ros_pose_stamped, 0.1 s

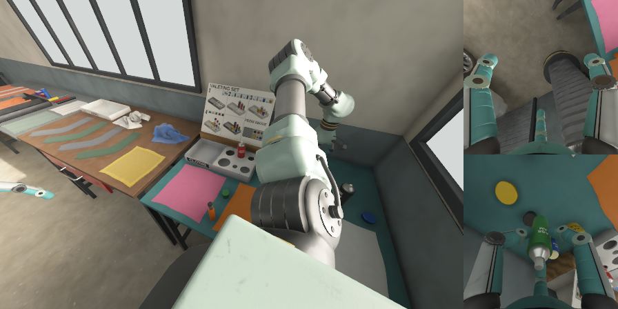R -1 -726 184, -1 -1 -100, 95 32 -1, 28, tips 0 -23 146, 18 11 146, -19 11 146. L 550 46 347, 0 0 -100, 0 -100 0, 142, tips 0 82 147, 71 -41 147, -71 -41 147. Base. Head -60 42. Camera 67 -76 665, 37 -64 -67, -87 -50 0
right_pose: {position: {x: -0.0009, y: -0.7256, z: 0.1844}, orientation: {x: -0.582, y: -0.813, z: 0.004, w: 0.001}}
right_gripper: {position: 0.0281}
right_thumb: {thumb_x: 0.0000, thumb_y: -0.0233, thumb_z: 0.1455}
right_index: {index_x: 0.0184, index_y: 0.0106, index_z: 0.1459}
right_middle: {middle_x: -0.0185, middle_y: 0.0110, middle_z: 0.1456}
left_pose: {position: {x: 0.5499, y: 0.0457, z: 0.3473}, orientation: {x: -1.000, y: -0.001, z: 0.001, w: 0.000}}
left_gripper: {position: 0.1421}
left_thumb: {thumb_x: 0.0000, thumb_y: 0.0820, thumb_z: 0.1466}
left_index: {index_x: 0.0711, index_y: -0.0410, index_z: 0.1465}
left_middle: {middle_x: -0.0711, middle_y: -0.0410, middle_z: 0.1465}
base: {forward: 0.0000, left: 0.0000, turn_left: 0.000}
head: {pan: -1.047, tilt: 0.732}

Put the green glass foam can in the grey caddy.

right_pose: {position: {x: 0.0597, y: -0.7193, z: 0.1828}, orientation: {x: -0.582, y: -0.813, z: 0.002, w: 0.000}}
right_gripper: {position: 0.0135}
right_thumb: {thumb_x: 0.0000, thumb_y: -0.0009, thumb_z: 0.1339}
right_index: {index_x: -0.0077, index_y: -0.0074, index_z: 0.1279}
right_middle: {middle_x: 0.0073, middle_y: -0.0041, middle_z: 0.1287}
left_pose: {position: {x: 0.5500, y: 0.0457, z: 0.3473}, orientation: {x: -1.000, y: -0.001, z: 0.000, w: 0.000}}
base: {forward: 0.0000, left: 0.0001, turn_left: 0.000}
